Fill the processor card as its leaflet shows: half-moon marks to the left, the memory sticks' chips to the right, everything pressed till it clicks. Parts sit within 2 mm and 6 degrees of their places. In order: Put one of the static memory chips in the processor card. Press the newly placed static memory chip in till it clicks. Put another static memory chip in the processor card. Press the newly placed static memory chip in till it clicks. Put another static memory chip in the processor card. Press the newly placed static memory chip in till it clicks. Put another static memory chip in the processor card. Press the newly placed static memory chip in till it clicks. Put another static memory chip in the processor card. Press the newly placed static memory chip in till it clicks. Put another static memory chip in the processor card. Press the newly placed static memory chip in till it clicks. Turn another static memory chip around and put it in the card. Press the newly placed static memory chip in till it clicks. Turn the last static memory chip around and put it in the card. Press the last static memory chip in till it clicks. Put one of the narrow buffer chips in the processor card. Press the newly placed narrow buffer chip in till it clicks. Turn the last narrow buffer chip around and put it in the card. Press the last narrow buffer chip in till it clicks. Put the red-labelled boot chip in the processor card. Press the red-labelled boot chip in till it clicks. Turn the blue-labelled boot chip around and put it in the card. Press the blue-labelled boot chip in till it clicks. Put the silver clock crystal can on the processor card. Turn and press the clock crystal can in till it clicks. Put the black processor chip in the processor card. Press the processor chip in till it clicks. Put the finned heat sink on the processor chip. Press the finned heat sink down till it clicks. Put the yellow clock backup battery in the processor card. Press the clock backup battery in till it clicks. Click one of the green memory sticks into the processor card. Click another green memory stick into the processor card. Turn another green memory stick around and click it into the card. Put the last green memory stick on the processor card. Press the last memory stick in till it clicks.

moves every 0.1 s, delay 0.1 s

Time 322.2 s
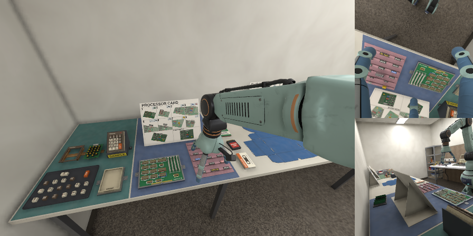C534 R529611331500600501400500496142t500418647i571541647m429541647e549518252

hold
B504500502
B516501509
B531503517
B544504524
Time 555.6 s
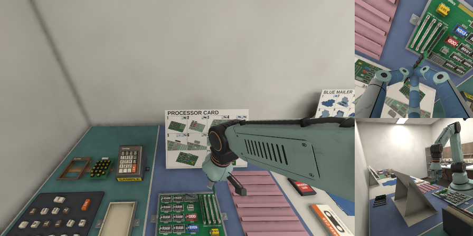C534 R532621314503599514400503500000t500491646i505504646m495504645e554515235

R493532480498498500500
R496526488
R498518494
R499510498
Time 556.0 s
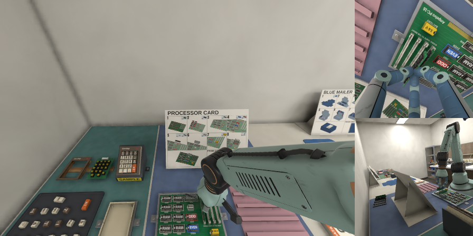C534 R529635305503599512400503497000t500491646i505504646m495504645e554516238

R500504500
hold
hold
hold
hold
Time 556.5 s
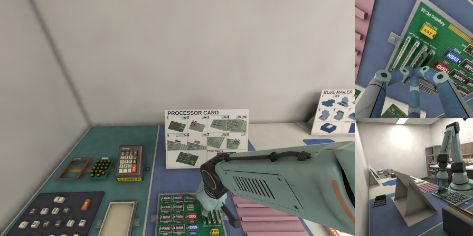C534 R528638304503599512400503497000t500491646i505504646m495504645e553516240

hold
R500500501
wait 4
R500501499499500499500
R500502499
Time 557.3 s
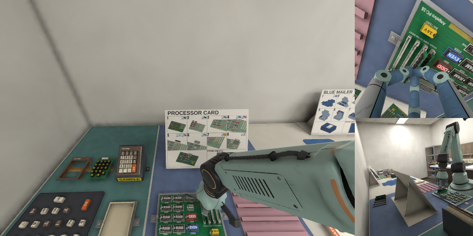C534 R528638304503599512400503497000t500491646i505504646m495504645e553516240

R500503500
R501504500
R500505500
R500505500
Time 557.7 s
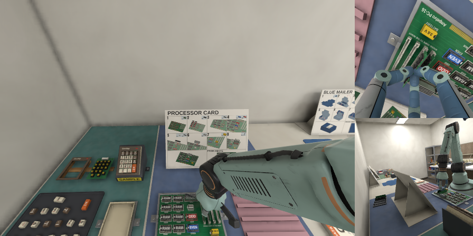C534 R529640304503599511400504497000t500491646i505504646m495504645e552516241

R500504500
R500503500
hold
hold
R501505499t500531477i466479463m534479464
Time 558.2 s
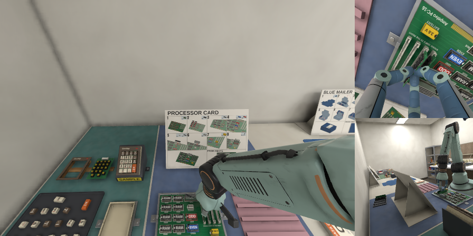C534 R528641305503599511400504497000t500491646i505504646m495504645e552517242

R502507499t500532476i464478460m535478462
R502508500t500532475m536478461
R501510499
R501512499
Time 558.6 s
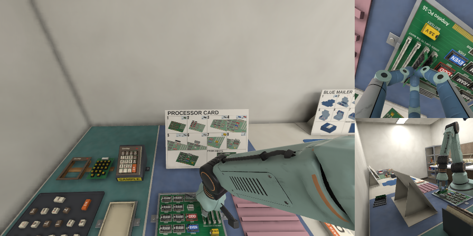C534 R529642305503599512400504497000t500492645i504505645m495505645e552517243

R501513499t500531476
R501514499
R501515499
hold
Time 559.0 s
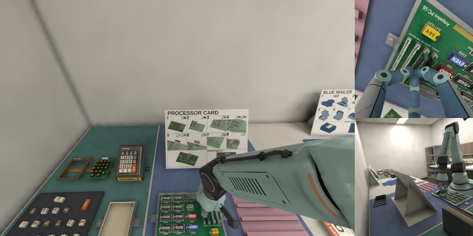C534 R529643305503599512400503496000t500492645i504505645m495505645e551517244

Ri465478460
hold
hold
R501508500t500527481i469480468m532480469
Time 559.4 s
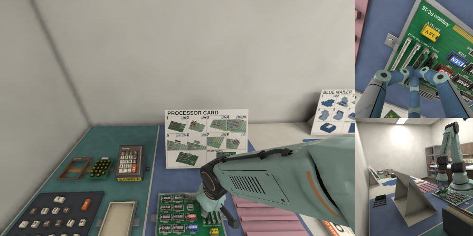C534 R528643305502599511400502496000t500492645i504504645m495505645e551517244

R501504500t500519488i478485480m523485481
R501503500t500507497i492494495m509494495
Rt500499500i501500500m499500500
Rt500498500i502501500m498501500
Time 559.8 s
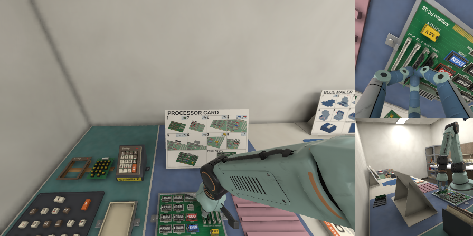C534 R529642304503599511400503497000t500491645i505505646m495505645e551517244

Rt500499499
hold
R501502500i502501500
R501497500
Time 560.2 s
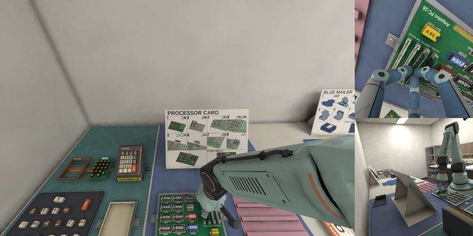C534 R529643304503599511400503496003t500488645i505505645m492506646e551517244

R500492499i502501500
R500490500500501500500
R501490501500502500500t500496500i508504500m495502500
R503485504501505500500t500494501i508503501m493503501
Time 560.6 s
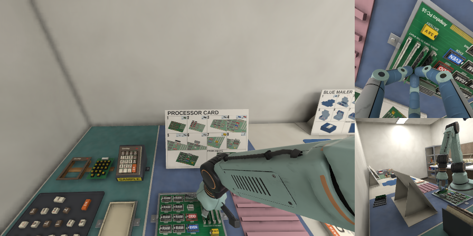C534 R529639304503599511400503498005t500489645i508506645m492506645e552516241

R506478509501510501500t500494501m493503501
R512471517501521503500t500496501i504501501
R518466526502532504500t500498501
R523465533503542505500m498500500
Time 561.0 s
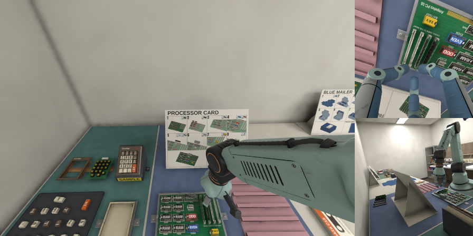C534 R533628310503599512402500521020t500482646i515509646m485509646e554516236

R527464539503549507500
R529467541503551508500
R529468542503552508500
R529469542503553508500
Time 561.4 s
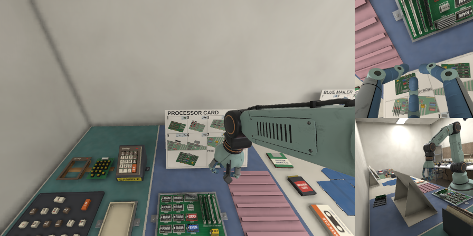C534 R545613327501599515443489581021t500481647i516510646m484509646e553516238

R529470541503553508500
R530469542503553509500
R530469541503552509500
R529470541503552509500
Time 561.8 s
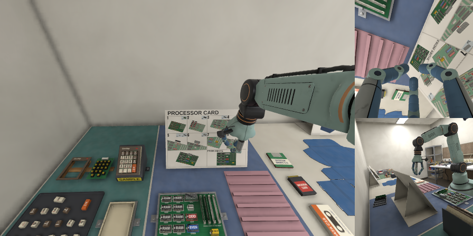C534 R558599345500598518520483596021t500481647i516510646m483509646e553518248

R529470542503552510500
R530469542503552511500
R529470541503551511500
R526473537502547510500
